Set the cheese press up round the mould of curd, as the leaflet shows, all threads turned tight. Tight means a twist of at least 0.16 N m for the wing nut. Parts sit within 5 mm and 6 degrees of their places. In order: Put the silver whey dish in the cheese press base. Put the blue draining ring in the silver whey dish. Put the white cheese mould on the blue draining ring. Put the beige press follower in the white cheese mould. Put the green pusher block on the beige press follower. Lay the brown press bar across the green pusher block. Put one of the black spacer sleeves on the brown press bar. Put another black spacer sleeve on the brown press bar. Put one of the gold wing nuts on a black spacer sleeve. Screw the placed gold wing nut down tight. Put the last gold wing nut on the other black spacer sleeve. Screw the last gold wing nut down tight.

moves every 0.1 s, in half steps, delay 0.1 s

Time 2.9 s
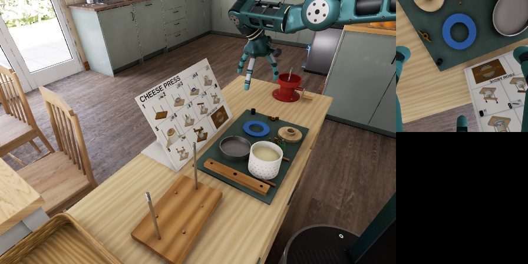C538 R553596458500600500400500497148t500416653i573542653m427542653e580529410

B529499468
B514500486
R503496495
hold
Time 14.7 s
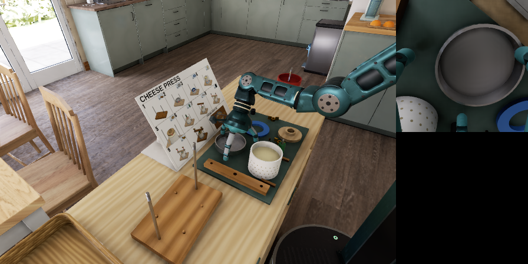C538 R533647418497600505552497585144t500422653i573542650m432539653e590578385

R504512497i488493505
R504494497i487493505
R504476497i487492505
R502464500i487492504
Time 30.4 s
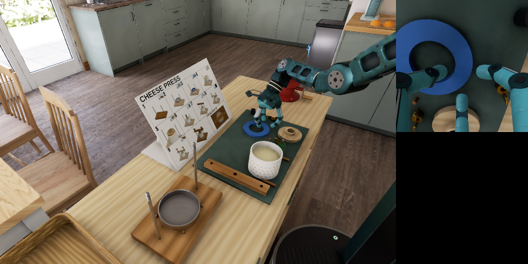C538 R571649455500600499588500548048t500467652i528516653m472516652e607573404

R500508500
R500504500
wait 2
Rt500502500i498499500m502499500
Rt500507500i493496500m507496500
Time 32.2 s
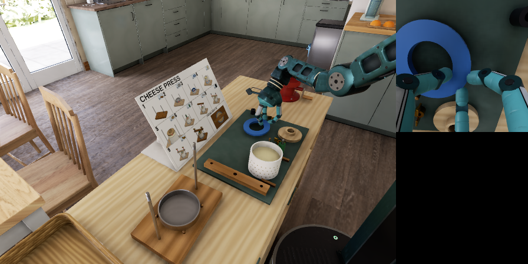C538 R571645456500600500588500548021t500476652i514508650m486508650e607574403

R500478500t500517492i490491494m510492494
R500488500i490491494m510491494
Ri491491494m509491494
Ri491490494m509491494
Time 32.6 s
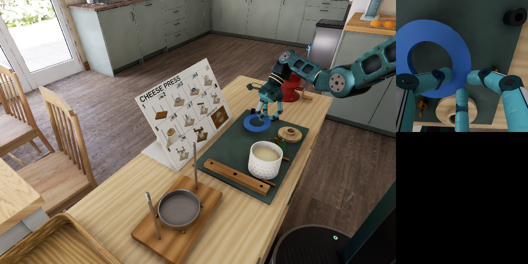C538 R571641456500600500588500548021t500476652i514508650m486508650e607575402

Ri491490495m509490495
R497498496i492490495m508490495
R487484484500498500500t500518492i492489495m508490495
R471466469t500518491i492489494m508489494
R456452452i492489494m508489494
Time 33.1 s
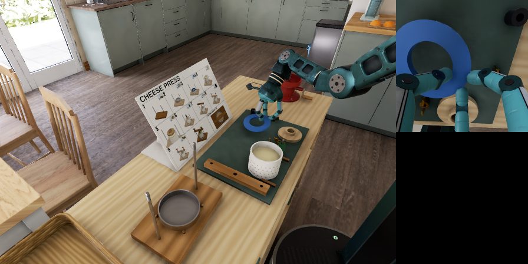C538 R570639454500600500587500549022t500476652i514508650m486508650e607575401

R447444439500498498500i492488494m508489494
R440442432i493488495m507489495
R437442429500498500500i493488495m507489495
R437444429500498500500i493488495m507488495
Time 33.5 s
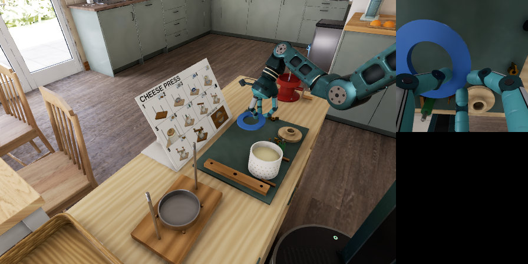C538 R559628443501600500587499550022t500476652i514508650m486508650e603579393

R437444429500496500500i493488495m506488495
R437444429i494488495m506488495
R435444427498498500500i494488495m506488495
R435444427498498500500i494488495m506488495
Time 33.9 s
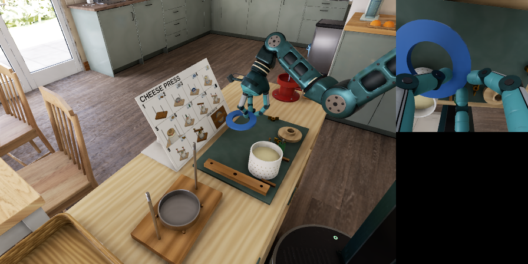C538 R546616428501600501586498552022t500476652i514508650m485508650e598581387

R435444429500496500500i494488495m505488495
R437444429500496500500i495487495m505488495
R437444429t500519491i495487495m505488495
R437446427498496500500i495487495m505488495
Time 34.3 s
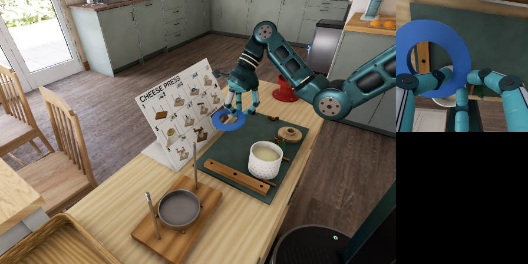C538 R532605413502600501585498553022t500476652i514508650m485508650e589579383

R435448427498494502500i496487496m504488496
R434450425498494502500i496487496m504487496
R434454423498492500500i496487496m504487496
R433466419500490500500i495487495m504487496
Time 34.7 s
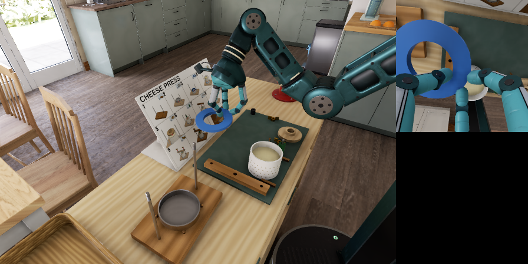C538 R519594397501600500583499556022t500476652i515508650m485509650e579574379

R431480418500490500500i495487495m504487495
R430496416500490500500i495487495m504487495
R430508416502490500500i496487496m504487496
R432520416502492498500i496487496m504487496
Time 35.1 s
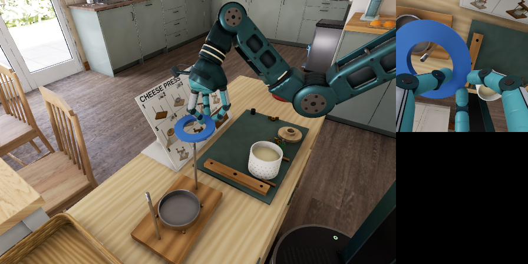C538 R504589380502600501578498562022t500476652i515508650m485508650e568569372

R437528417502492500500i496487495m504487496
R451542426500494500500i495487495m504487495
R469558437500498500500i496487496m504487496
R495574452500502500500i496487496m504487496
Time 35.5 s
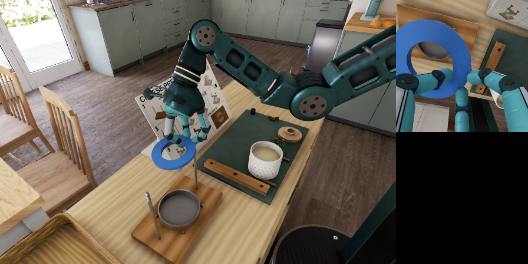C538 R491595362504600502575496566022t500476652i515508650m485509650e561564363

R514586467500506502500i496487495m504488496
R519592482500506502500i495487496m504487496
R515592493500506502500i496487496m504487496
R510590500i496487496m504487496
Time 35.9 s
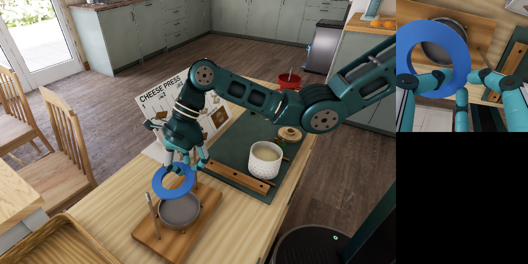C538 R492612355504600502577495564022t500476652i515508650m485509650e567570358

R504584501t500519490i495487495m504487496
R500566500i495487495m504487496
R500546500i495487496m504487496
R500524500i495487496m504487496
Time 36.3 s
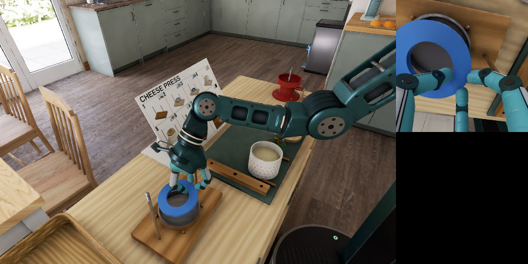C538 R493630355504600503578495563022t500476652i515508650m485509650e570573357

R500512500t500519491i495487495m504487496
R500506500i495487495m504487496
Ri495487495m504487496
Ri495487495m504487496
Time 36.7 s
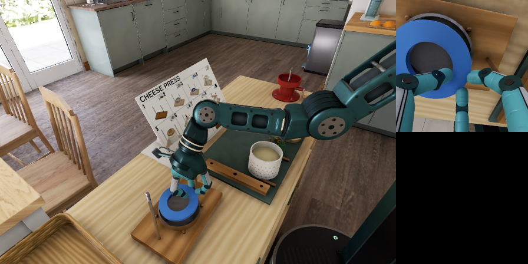C538 R493634355504600503578495563022t500476652i515508650m485509650e570574357

Ri495487495m504487496
Ri495487495m504487496
R498506500504500497500i495487495m504487496
R498512500507500493500i495487495m504487496
R498516500i495487495m504487496
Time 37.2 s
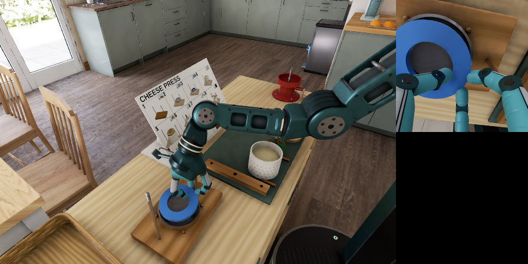C538 R493635355505600504578493563022t500476652i515508650m485509650e570573357

R498518500504500497500i495487495m504487496
R498518500i495487495m504487496
R500518500i495487495m504487496
R502516500i495487495m504487496
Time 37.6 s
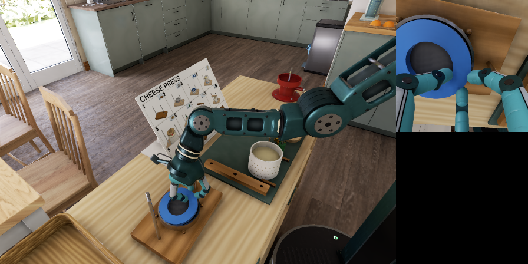C538 R493638355508599506577490563022t500476652i515508650m485509650e567571357

R500512500i495487495m504487496
R500508500i495487495m504487496
Ri495487495m504487496
Ri495487495m504487496
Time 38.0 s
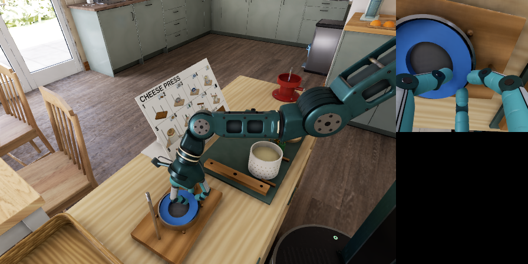C538 R493641355508600506577490563022t500476652i515508650m485509650e567571357

Ri495487495m504487496
Rt500514494i496490497m504491497
Rt500505498i499497499m501497499
Rt500499500i501500500m499500500
Rt500499500i501501500m499501500
Rt500499500i502501500m498501500
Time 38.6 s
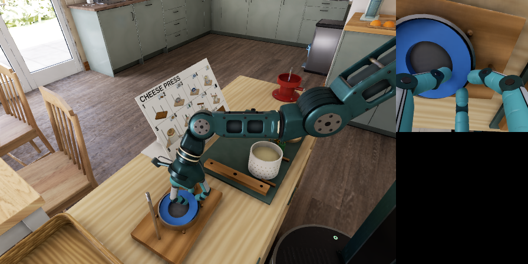C538 R493641355508600506577490563025t500474652i515509651m484509650e567571357

Rt500499499i502501500m498501500
Rt500498499i504502500m496502500
hold
Rt500501500i502501500m498501500
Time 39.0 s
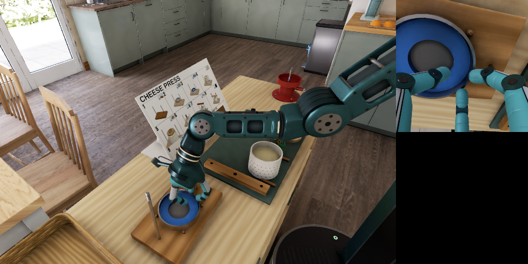C538 R493641355508600506577490563030t500472651i518510650m482511650e567571357

hold
hold
hold
R500476500t500498500i503502500m497502500
R500448500t500491501i510506502m490506502
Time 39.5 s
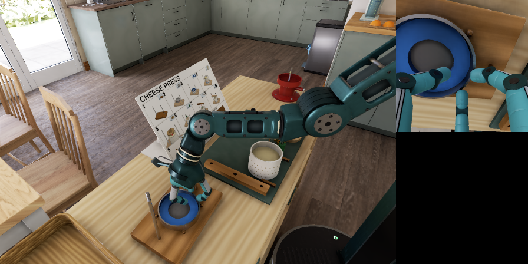C538 R493640355508600506577490563031t500473651i519511650m480511650e567571357

R498420500t500486501i516509502m485509502
R500406500t500483501i518510502m482510502
R498402500t500482500i518510500m482510500
R498410502t500482500i517510500m483510500
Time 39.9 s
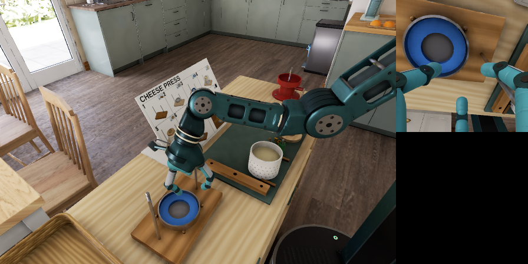C538 R493623355507600506577491563068t500457653i536521653m464521653e568572357

R496430513500494498500t500482500i517510500m483510500
R495450527500490498500t500482500i517510500m483510500
R509472537500488500500t500487500
R529488543498490500500
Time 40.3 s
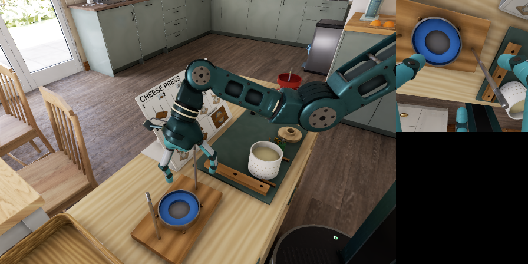C538 R492610359507600507574490566116t500433653i557533653m443533653e565568358

R560504543496494501500
R582510543496498503500
R596518540498504502500
R598520540498508502500
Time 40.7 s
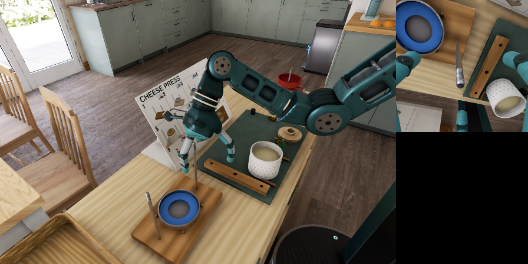C538 R505610368505600505572493569124t500429653i561535653m439535653e573575363

R598522542498510500500
R595522546498512500500
R593524549498516500500
R593526549498516500500
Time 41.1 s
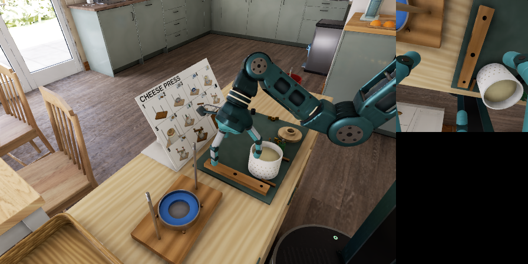C538 R526615377503600503578496563124t500429653i561535653m439535653e590585364

R595526548498516502500
R593528547498516502500
R582528543498514500500
R568530535498512500500
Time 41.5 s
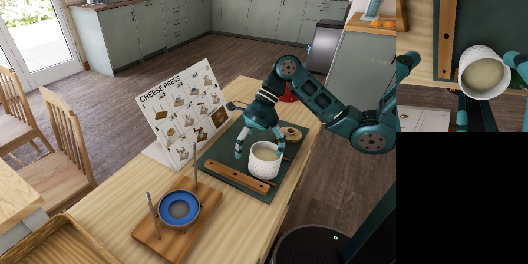C538 R545620387501600501585499553124t500429653i561535653m439535653e607591363

R548526527500510500500
R530520517500506500500
R516514509
R509508504500502500500
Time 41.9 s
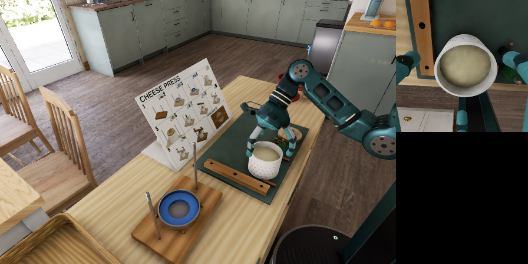C538 R555625392500600500587500548124t500429653i561535653m439535653e615592360

R504504501
hold
hold
hold
R498522502
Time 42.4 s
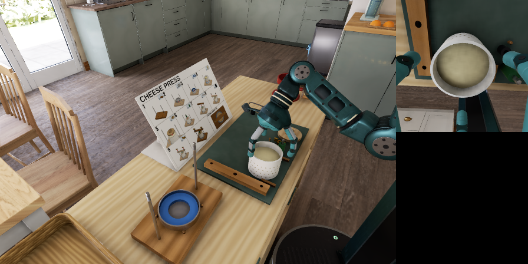C538 R555626392500600500588500548124t500429653i561535653m439535653e616592359

R499542504500498500500
R501546504
R500536502
R500524500
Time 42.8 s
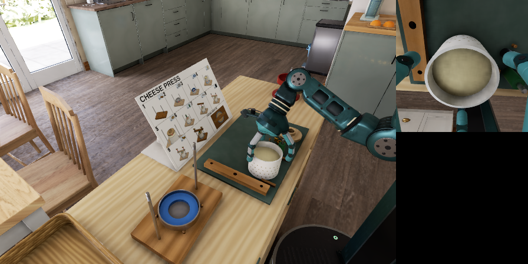C538 R555633393501600500587500549124t500429653i561535653m439535653e617593358

R500514500
R500508500
hold
hold
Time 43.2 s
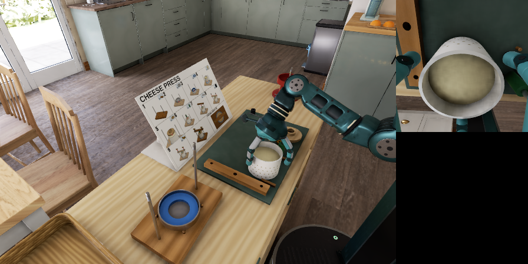C538 R555636393500600500587500549124t500429653i561535653m439535653e618593358

hold
Rt500508500i495497500m505497500
Rt500513500i491495500m510494500
Rt500512500i490494500m510494500
Ri496498500m504498500
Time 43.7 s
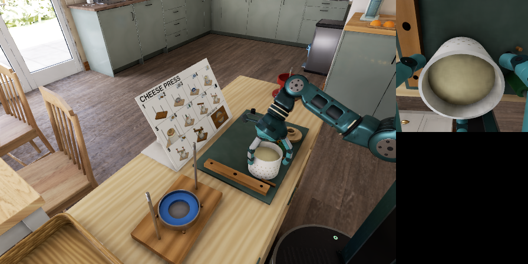C538 R555637393500600500587500549108t500439653i554531653m446531653e618593358

Rt500492500i496498500
Rt500497500i494497500m507496500
Rt500509500i481489499m520489499
Rt500523499i470482495m531482495
Rt500523498i467481493m534481493
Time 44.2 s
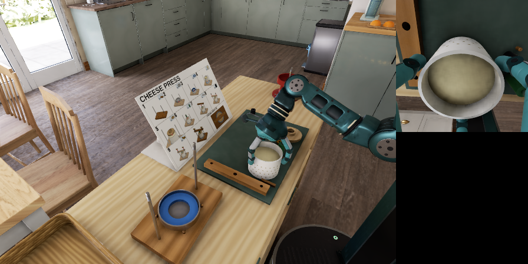C538 R555637393500600500587500549101t500439653i550529653m450529653e618593358

hold
R500492500
R500478500t500521498
R500464500t500520499i470483494m531482494
R500456500t500518499i471483494m529483494
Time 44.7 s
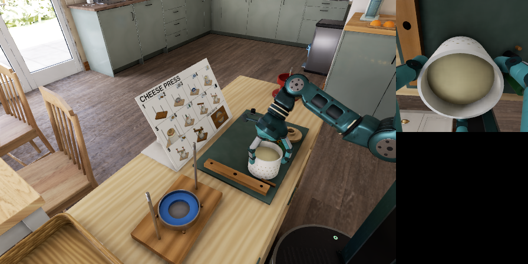C538 R555635393501600500587500549099t500440653i549528653m451529653e618593358

R500454500i472484495m529484495
R500464500t500517499
R500478500m528484495
Ri473485495
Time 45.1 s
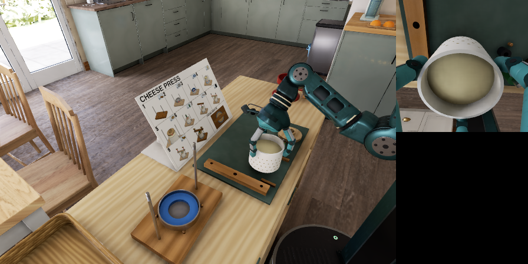C538 R555628393500600500587500549099t500440653i549528653m450529653e616592359

hold
hold
R485484485
R465474466
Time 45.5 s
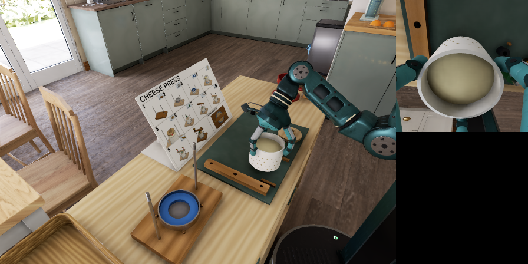C538 R555626393501600500587500549099t500440653i549528653m450529653e616592360

R445468448500502502500
R432470436
R424472427500502500500
R422474426
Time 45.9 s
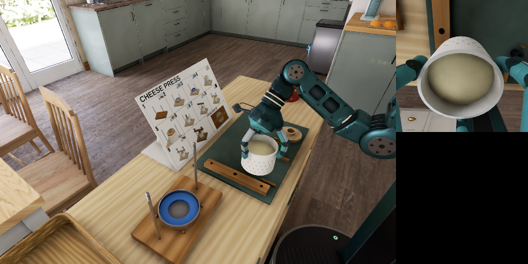C538 R545621383500600500588500548099t500440653i549528653m450529653e611592360

R422476426
R424476425500502502500
R424476425t500516499i473485495m528485495
R422476426498502502500
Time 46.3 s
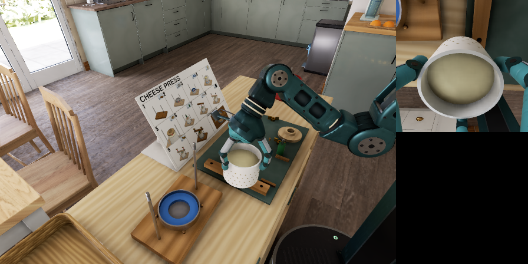C538 R528617367501600501588499547099t500440653i549528653m450529653e600589359

R420476428498502500500
R420476428
R419478432498502502500
R419480439
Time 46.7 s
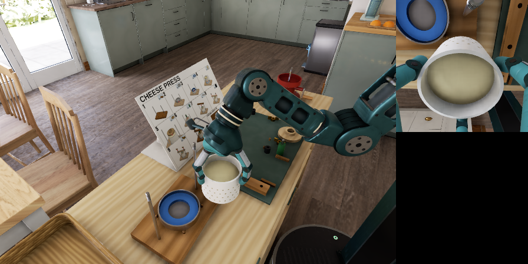C538 R512613352501600500589499545099t500440653i549528653m450529653e586584355

R420482457500500502500i473486495m527485495
R424486478500498502500
R430498508500496502500
R438512529498494502500
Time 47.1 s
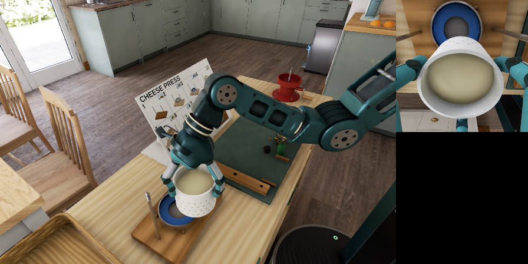C538 R495610342501600500589499545099t500440653i549528653m450529653e572575351

R454530534
R471540526500498502500
R489540516
R497530507
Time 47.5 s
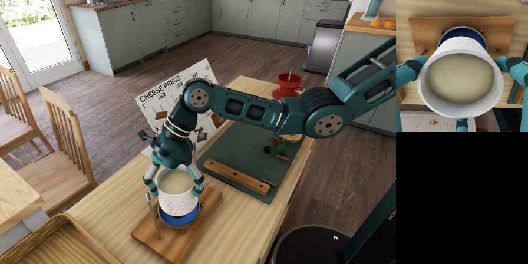C538 R484617347501600500588499548099t500440653i549528653m450529653e565569353

R502518502i473486495m527486495
R502510502i473486495m527486495
Ri473486495m527486495
Ri473486495m527486495
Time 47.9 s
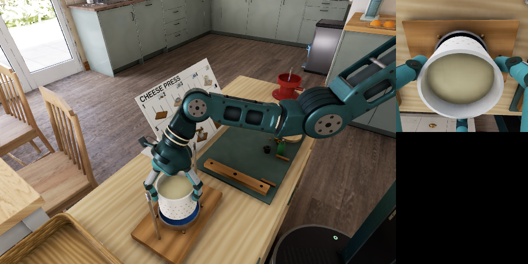C538 R484622348500600500588500548099t500440653i549528653m450529653e565569354

Ri473486495m527486495
Ri473486495m527486495
Ri473486495m527486495
Ri473486495m527486495
R502494500i473486495m527486495
Ri473486495m527486495
Ri473486495m527486495
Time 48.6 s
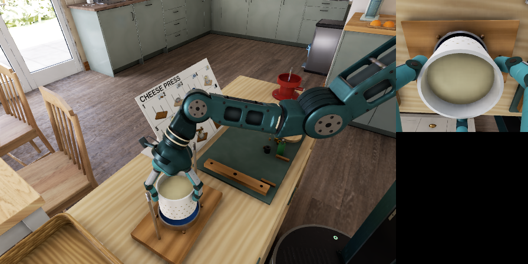C538 R484622348500600500588500548099t500440653i549528653m450529653e565569354

Ri473486495m527486495
Ri473486495m527486495
Ri473486495m527486495
R502498500i473486495m527486495
R502506500498498500500i473486495m527486495
R502512500498498498500i473486495m527486495
R502514500i473486495m528486495
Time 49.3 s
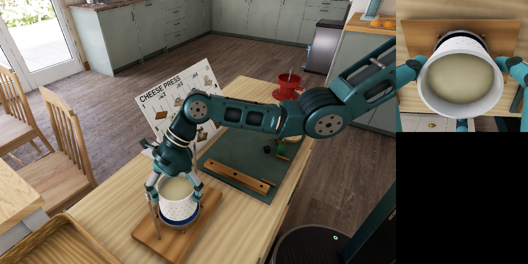C538 R484624348501600500587500549099t500440653i549528653m450529653e565569354

R500510498i473486495m528486495
R502512500i473486495m527486495
R500510500i473486495m528486495
R500508500i473486495m528486495
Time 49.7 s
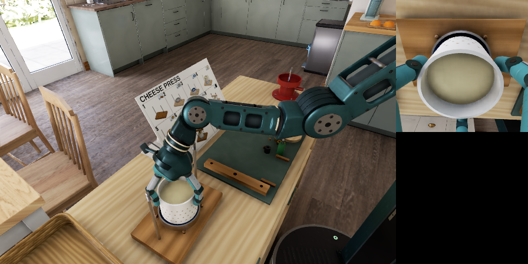C538 R484627348501600499587499549099t500440653i549528653m450529653e565569354

R500502500i473486495m528486495
Ri473486495m528486495
Ri473486495m528486495
R502496500i473486495m528486495
Ri473486495m528486495
R500500500t500508500i486493499m514493499
